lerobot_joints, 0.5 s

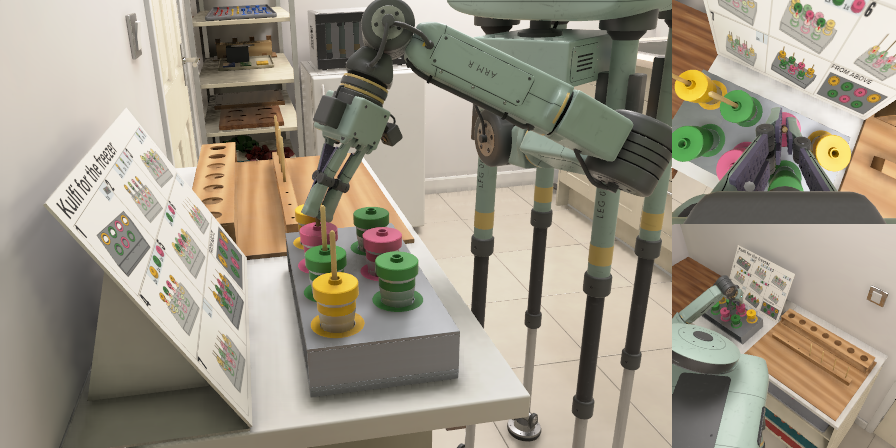R joints -63 97 58 112 92 94 139, 744 47 1011, 49 -7 -87, -14 -99 0, 5. Torso joints 577. Base. Camera 1230 656 1296, -60 -71 -37, -75 66 -4
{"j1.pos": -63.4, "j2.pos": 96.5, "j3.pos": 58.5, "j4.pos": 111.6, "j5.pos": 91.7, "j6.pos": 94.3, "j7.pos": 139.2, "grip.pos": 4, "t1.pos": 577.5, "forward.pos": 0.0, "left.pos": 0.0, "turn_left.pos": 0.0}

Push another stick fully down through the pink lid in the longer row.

{"j1.pos": -63.6, "j2.pos": 96.4, "j3.pos": 58.9, "j4.pos": 112.1, "j5.pos": 92.1, "j6.pos": 94.1, "j7.pos": 139.1, "grip.pos": 17, "t1.pos": 577.4, "forward.pos": 0.0, "left.pos": -0.1, "turn_left.pos": 0.0}
